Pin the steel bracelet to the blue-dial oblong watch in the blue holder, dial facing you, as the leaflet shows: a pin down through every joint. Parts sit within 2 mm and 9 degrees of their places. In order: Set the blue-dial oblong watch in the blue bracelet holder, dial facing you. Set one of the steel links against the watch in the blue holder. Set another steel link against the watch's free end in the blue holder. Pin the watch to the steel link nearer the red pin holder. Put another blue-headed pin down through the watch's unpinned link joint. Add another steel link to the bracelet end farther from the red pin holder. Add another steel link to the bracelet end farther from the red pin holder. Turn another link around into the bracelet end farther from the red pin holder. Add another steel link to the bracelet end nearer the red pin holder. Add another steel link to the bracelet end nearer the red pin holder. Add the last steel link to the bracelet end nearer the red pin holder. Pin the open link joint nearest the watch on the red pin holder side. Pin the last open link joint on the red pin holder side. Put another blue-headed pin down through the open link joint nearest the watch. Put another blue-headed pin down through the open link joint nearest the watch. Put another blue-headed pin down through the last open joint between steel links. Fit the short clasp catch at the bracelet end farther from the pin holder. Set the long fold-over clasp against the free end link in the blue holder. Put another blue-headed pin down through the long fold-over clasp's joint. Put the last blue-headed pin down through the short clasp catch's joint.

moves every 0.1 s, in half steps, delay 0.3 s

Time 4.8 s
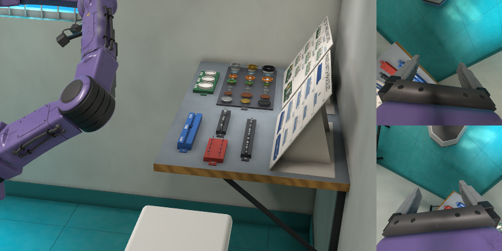C524 R447645617500600500442500582094e451622540 L436662711500600500442500582094e358603681

hold
R500494500 L500494500
R500482500e500482500 L500482500e500482500
R500464500e500464500 L500464500e500464500
R498446499e500448500 L500446500e500448500
R498434499e496438500 L498434499e500444500
R498436499e497440501 L498436499e500446500
R500442500e497444501 L500442500e500446500
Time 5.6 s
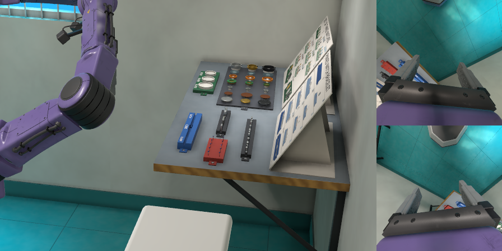C524 R447642617500600500442500582094e451619540 L436659711500600500442500582094e358601681

R500448500e500448500 L500448500e500448500
R502452501e503450499 L502452501e500448500
R500464500e505458498 L500464500e500450500
hold
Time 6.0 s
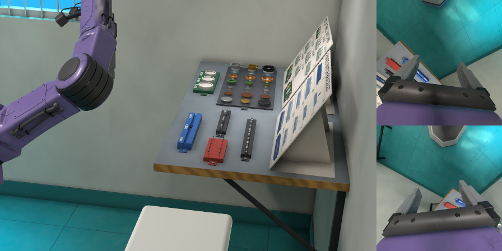C524 R447631617500600500442500582094e450609540 L436649711500600500442500582094e357592681

hold
hold
hold
hold
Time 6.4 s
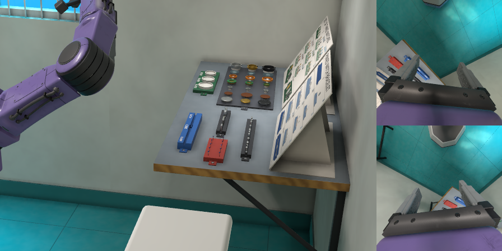C524 R447625617500600500442500582094e451602540 L436642711500600500442500582094e358583681

hold
B502500501
B509500504
B520500510
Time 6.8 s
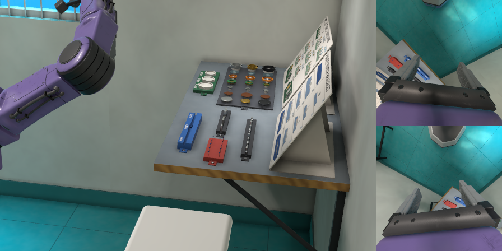C524 R447625617500600500442500582094e451602540 L436642711500600500442500582094e358583681

B533500516
B544501522
B553501527
R504502506 L502504505 B560502530
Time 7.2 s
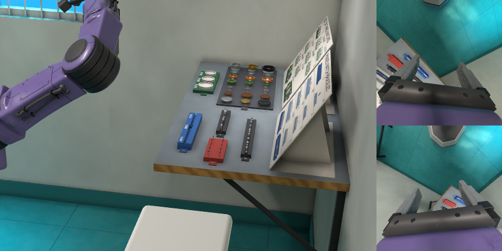C524 R450624621501600500441500581094e455602543 L437641715501600501441500581094e360583683

B566502532
B569502533
B569502533
B567502532
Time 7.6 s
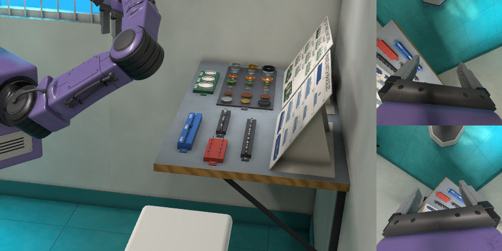C524 R467625644500600500435500576094e475602563 L446642736500600500435500576094e370583697

B562502531
B556502527
B547501523
B537501516
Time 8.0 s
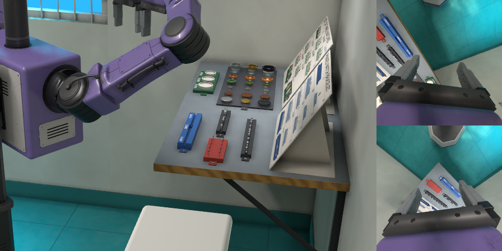C524 R484625673500600500428500569094e500602593 L455642763500600500428500569094e382583716

L500496496 B525501511
B512500506
B503500498
B499500489
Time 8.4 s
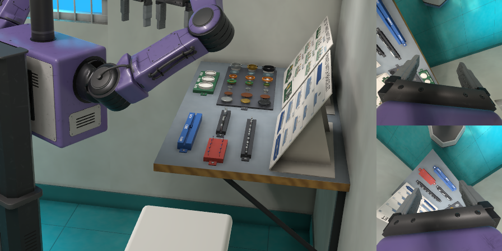C524 R494625693500600500424500565094e515601616 L459642781500600500424500565094e390583731

L496496494 B499500479
R503500499 L503500499 B500500468
R506502500 B500500458
B500500448
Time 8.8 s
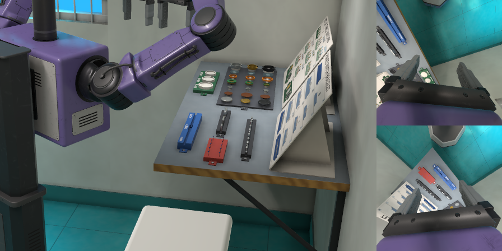C524 R494624692500600500425500566094e517601619 L462642780500600500425500566094e392583733

L502500496 B500500440
R498498495 B500500433
B500500428
B500500423
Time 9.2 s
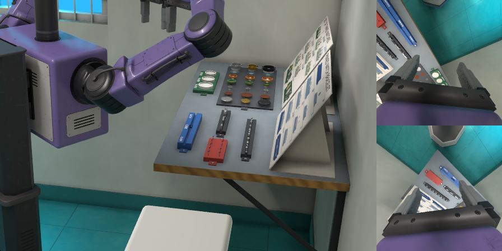C524 R500625680500600500434500575094e513602605 L479642772500600500434500575094e402583733

L503500499 B500500419
B500500416
R499500497 B500501414
B500501415
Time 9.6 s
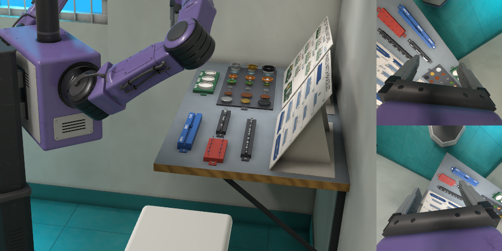C524 R504625658500600500451500587094e502602583 L503642752500600500451500587094e419583731

B500501417
B500501420
B500501424
B501501430
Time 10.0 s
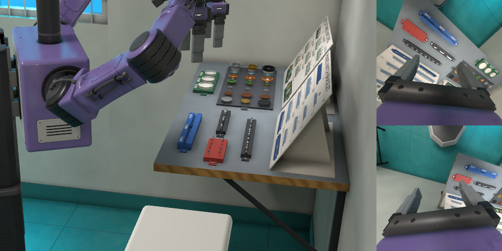C524 R504625631500600500473500596094e484602560 L525642723500600500473500596094e439583723

B501501437
R499498502 L498500504 B500501444
B500501453
R498498504 B500501463
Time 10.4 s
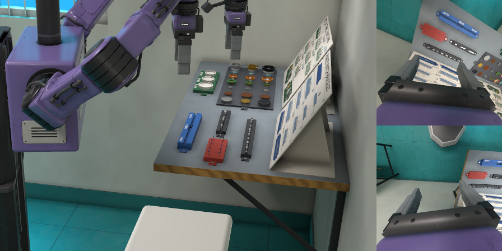C524 R498625610500600500494500600094e462602543 L538642695500600500494500600094e454583713

L498498504 B500501473
B500501483
R501500503 L500500504
hold
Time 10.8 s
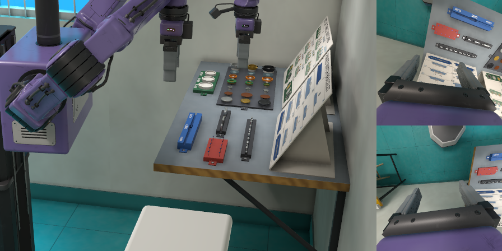C524 R492625597500600500507500600094e447602535 L543642677500600500507500600094e463583704

hold
hold
hold
L498502504 B500500500
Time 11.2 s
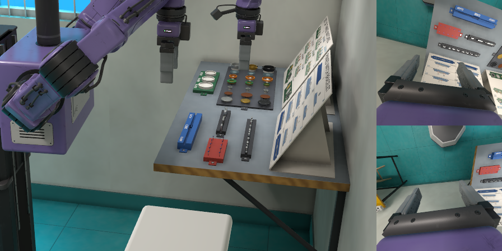C524 R491625596500600500509500600094e444602534 L543642675500600500509500600094e464583703

L496520535
L494540571500502500500
L491556598
L491560609500504500500
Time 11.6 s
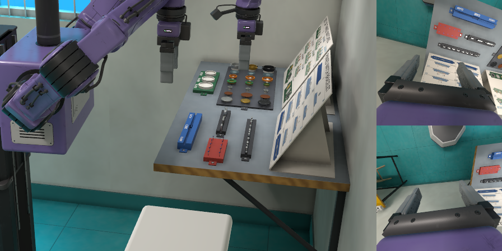C524 R491625596500600500509500600094e444602534 L543642675500600500509500600094e464583703

L491560609
L490560606500504500500
L490560605
L490560605500504500500
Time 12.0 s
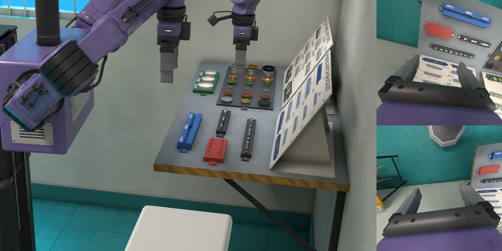C524 R491625596500600500509500600094e444602534 L542651691500600500510500599094e462582711

L492560607
L492560607
L490560606502504501500e500520561
L490560606
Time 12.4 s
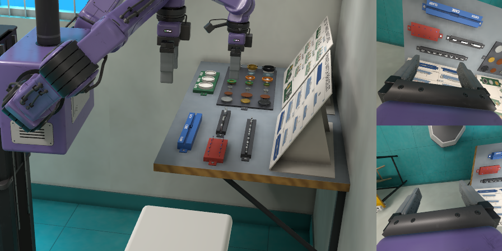C524 R491625596500600500509500600094e444602534 L540662709500600499513500599094e461582721

L490560606500504500500
L492560607
L490560606501502498500
L492556601503502499500
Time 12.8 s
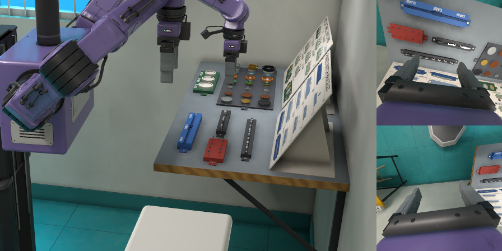C524 R491625596500600500509500600094e444601534 L539672727500600500514500599094e461586731

L492540570
L496520535
L499506508500502500500
hold
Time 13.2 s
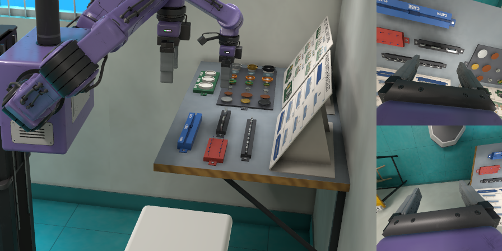C524 R491625596500600500509500600094e444601534 L537682745500600500516500599094e461591740

L501498498500500500500
hold
hold
L500500500
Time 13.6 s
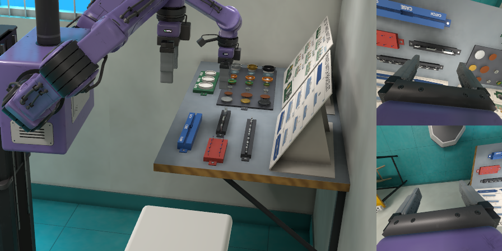C524 R491625596500600500509500600094e444601534 L537684748500600500517500599094e462592742

hold
L500502500500496500460
L500510504500476500460
L502522510500448500460
L504538517500416500500
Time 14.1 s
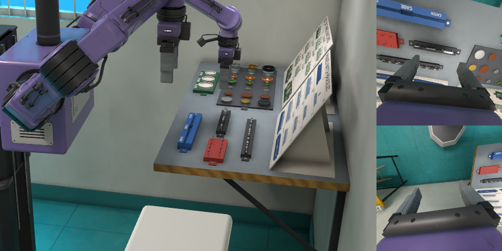C524 R491625596500600500509500600094e444601534 L537684748500600500516500599094e462592742

L508554521500394500500e536514472
L509566525500380500460
L509572530500376500466
L509570530501374498500
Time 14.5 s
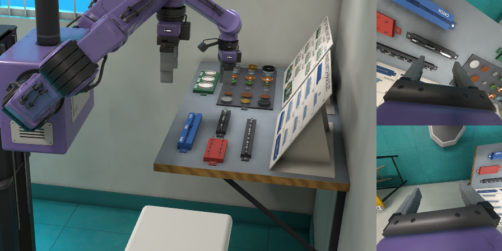C524 R491625596500600500509500600094e444601534 L537688749500600500483500599056e464592740

L508564527501378498500
L507552520501392498500
L503540512500412500500
L503530508500444500500
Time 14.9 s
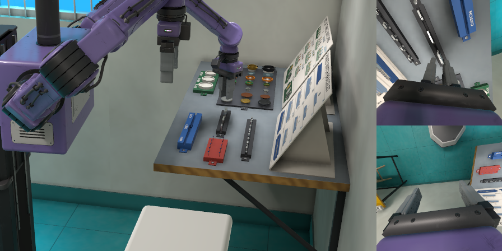C524 R491625596500600500509500600094e444601534 L539700754500600500421500562020e472597734

L500522504
L499516502
hold
hold
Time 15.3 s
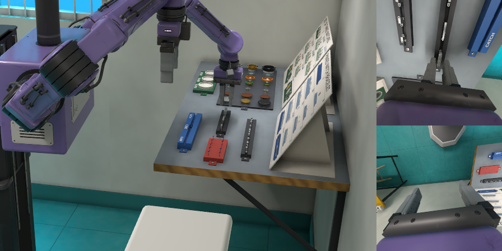C524 R491625596500600500509500600094e444601534 L540707757500600500402500518020e478601730

hold
hold
L498518499
L498534499
L498538499
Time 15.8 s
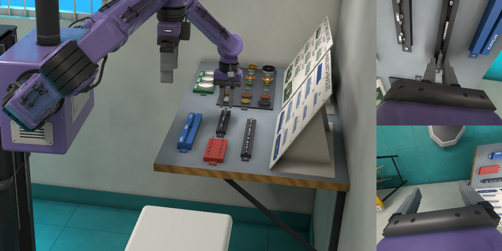C524 R491625596500600500509500600094e444601534 L540708757500600500401500517020e479603730

L500526500
L500514500
L500504500
hold
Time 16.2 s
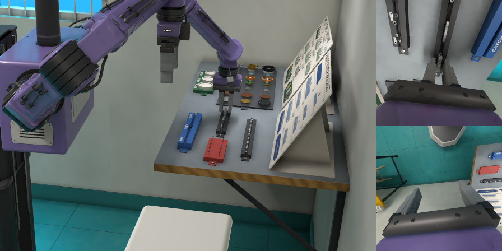C524 R491625596500600500509500600094e444601534 L540713757500600500401500517020e480605730

L500498500500500500487
L500500500
hold
hold
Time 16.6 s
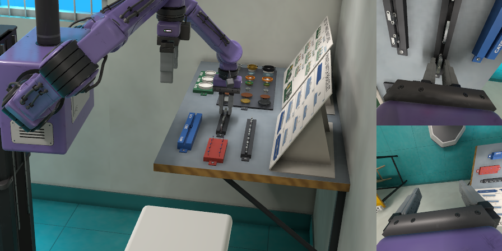C524 R491625596500600500509500600094e444601534 L540714757500600500401500517020e481606731

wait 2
L500480500
L499460497
L490448487503500499500
L475452472
L454466450504500500500
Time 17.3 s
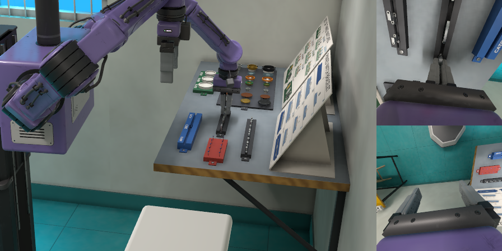C524 R491625596500600500509500600094e444601534 L540714757500600500401500517008e480606731

L438480430504498500500
L427492417504500500500
L421496410504500500500
L417498408504500500500
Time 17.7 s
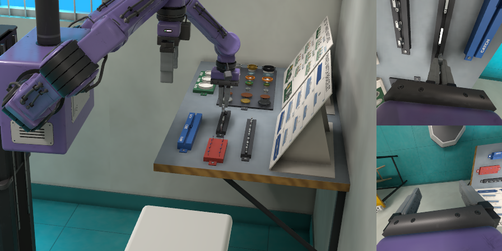C524 R491625596500600500509500600094e444601534 L536706753501600501401500517008e476598727

L415500408506500500500e458456435
L420504412506500500500
L430506420504500500500
L445508440504500500500
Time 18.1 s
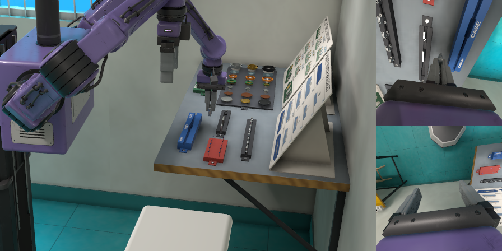C524 R491625596500600500509500600094e444601534 L524705738501600504401501517008e470588716

L461508458
L479510478
L491512490
hold
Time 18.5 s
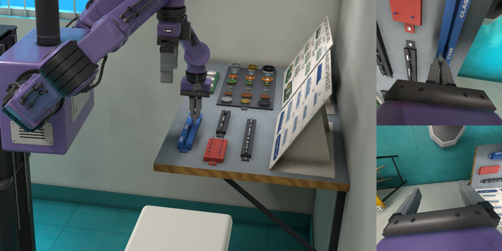C524 R491625596500600500509500600094e444601534 L511706724502600508401501517008e464583705

hold
L500500500
hold
hold
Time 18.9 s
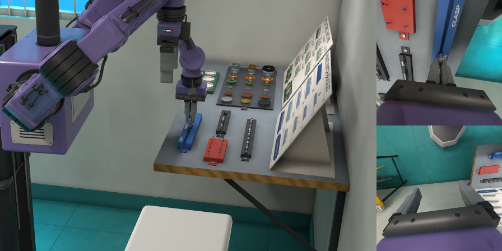C524 R491625596500600500509500600094e444602534 L508708721502600509401500517008e463583703

L500504500
L500510500
L500510500
L500508500
hold
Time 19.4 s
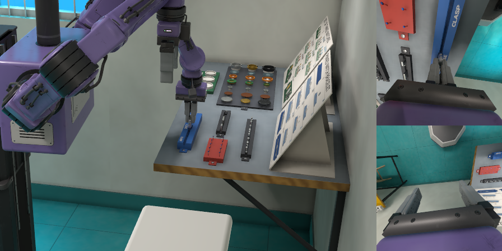C524 R491625596500600500509500600094e444602534 L508708721502600508401500517008e464583703

L499502497
hold
hold
L500502500496500500500
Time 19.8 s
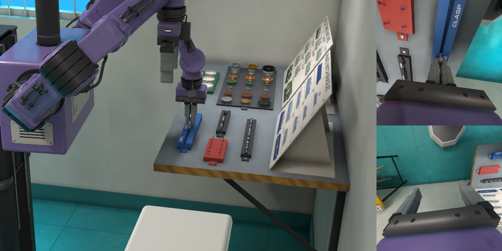C524 R491625596500600500509500600094e444602534 L508709721502600508401500517008e465584703

L500506500490500502500
L499512502486500503500
L499514502486500503500
L499514502
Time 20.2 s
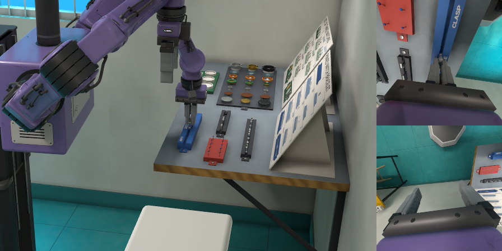C524 R491625596500600500509500600094e444602534 L508710721502600507401500517008e465584704

L500510500
L500506500
hold
hold
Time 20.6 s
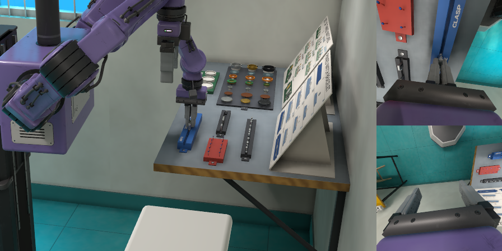C524 R491625596500600500509500600094e444602534 L508712721500600500401500517008e466585711

hold
L500500500500500500512
hold
hold
hold
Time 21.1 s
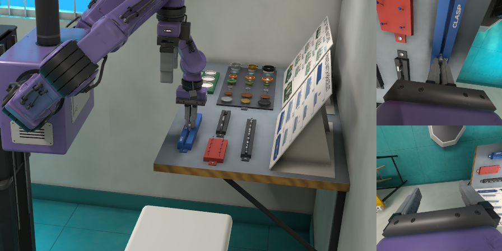C524 R491625596500600500509500600094e444602534 L508712721500600500401500517008e467585711

L500490500
L500470500
L509456499
L526460500
L553472498500500500494
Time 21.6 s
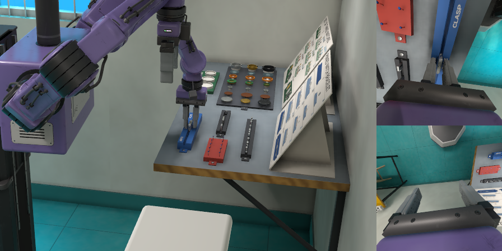C524 R491625596500600500509500600094e444602534 L508712721500600500401500517020e467585711

L583486498
L607492498
L621496497
L628498496
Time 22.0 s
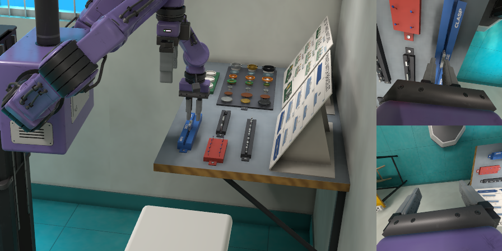C524 R491625596500600500509500600094e444602534 L512706721500600500401500517020e464583710

L630500496
L625504497
L618504498
L598510498
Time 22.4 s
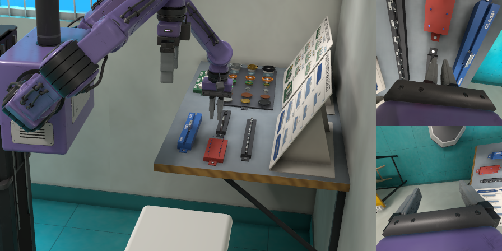C524 R491625596500600500509500600094e444602534 L531705721500600500401499517014e473590709

L574516499
L546524498
L522528499
L507526499
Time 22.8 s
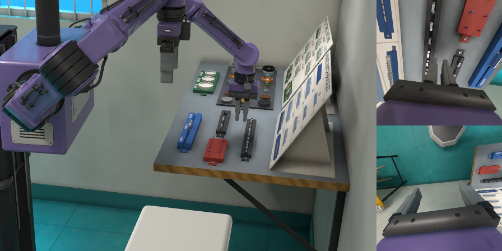C524 R491625596500600500509500600094e444602534 L552705720499600500401499517014e483603710

hold
hold
hold
hold
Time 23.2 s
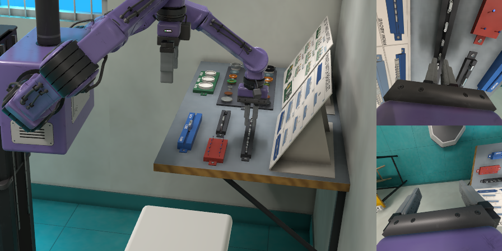C524 R491625596500600500509500600094e444602534 L558710720500600500401500517014e487610710

hold
L502512501
L502522501
L502526501
L500520500
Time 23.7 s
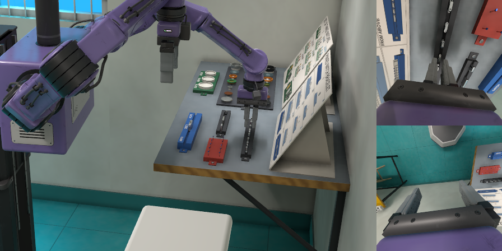C524 R491625596500600500509500600094e444602534 L558710720500600500401500517014e487610710

hold
hold
hold
L499500502500500500486
